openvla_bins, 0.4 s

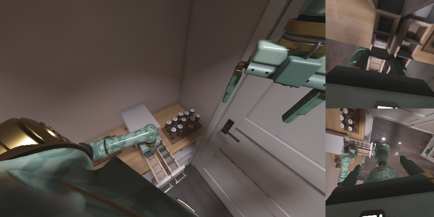R 210 -6 247, 0 71 70, 85 37 -37, 110. L -77 273 680, -6 73 68, 84 -33 43, 55. Base. Head 32 45. Camera 1661, 0 -71 -70

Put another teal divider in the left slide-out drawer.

128 128 128 128 128 128 255 126 133 131 133 135 121 109 128 128 128 128 128
